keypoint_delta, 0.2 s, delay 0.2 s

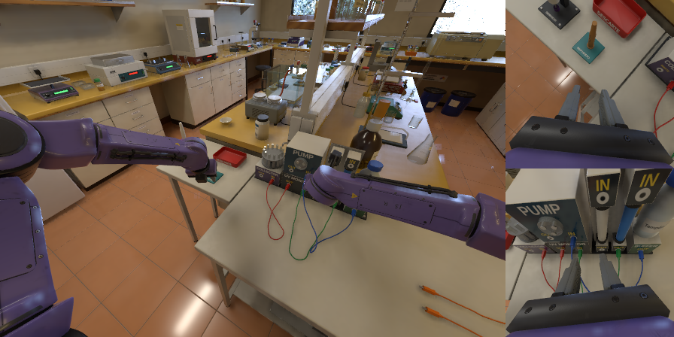R 223 451 453, 24 69 69, 95 -1 -32, 36. L -174 488 532, -2 88 48, 100 0 5, 36. Base. Camera 1423, 0 64 77, 100 0 0

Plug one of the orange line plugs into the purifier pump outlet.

R608485432433544432439545474 L500500500500499500500499500 B500500500
